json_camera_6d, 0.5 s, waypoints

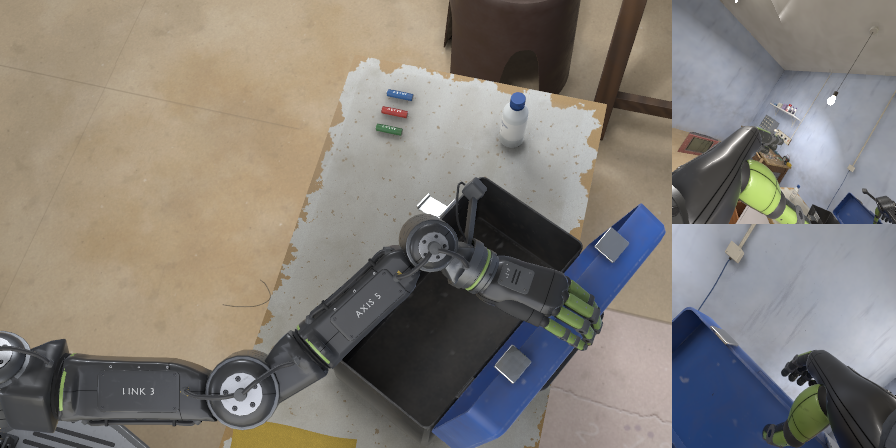R 298 124 1356, 49 56 67, 79 4 -61, 70, tips 15 4 124, 21 89 126, 4 90 125, -12 90 122, -28 92 108. L -615 -243 1438, 96 29 -6, -29 95 -8, 96, tips 15 12 123, 21 -106 124, 4 -106 125, -13 -107 122, -28 -104 102. Camera 1586, -5 -48 -88
{"right": {"position": [0.298, 0.124, 1.356], "rotation": [0.368, -0.827, 0.426, 0.792, 0.039, -0.609], "gripper": 0.070, "thumb": [0.015, 0.004, 0.124], "index": [0.021, 0.089, 0.126], "middle": [0.004, 0.090, 0.125], "ring": [-0.012, 0.090, 0.122], "little": [-0.028, 0.092, 0.108]}, "left": {"position": [-0.615, -0.243, 1.438], "rotation": [-0.036, -0.097, -0.995, -0.292, 0.953, -0.083], "gripper": 0.096, "thumb": [0.015, 0.012, 0.123], "index": [0.021, -0.106, 0.124], "middle": [0.004, -0.106, 0.125], "ring": [-0.013, -0.107, 0.122], "little": [-0.028, -0.104, 0.102]}}

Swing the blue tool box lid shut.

{"right": {"position": [0.311, 0.137, 1.371], "rotation": [0.367, -0.829, 0.423, 0.793, 0.041, -0.608], "gripper": 0.071, "thumb": [0.015, 0.004, 0.125], "index": [0.021, 0.089, 0.126], "middle": [0.004, 0.090, 0.125], "ring": [-0.012, 0.090, 0.122], "little": [-0.028, 0.092, 0.108]}, "left": {"position": [-0.615, -0.243, 1.438], "rotation": [-0.037, -0.097, -0.995, -0.291, 0.953, -0.082], "gripper": 0.096, "thumb": [0.015, 0.012, 0.123], "index": [0.021, -0.106, 0.124], "middle": [0.004, -0.106, 0.125], "ring": [-0.013, -0.107, 0.122], "little": [-0.028, -0.104, 0.102]}}
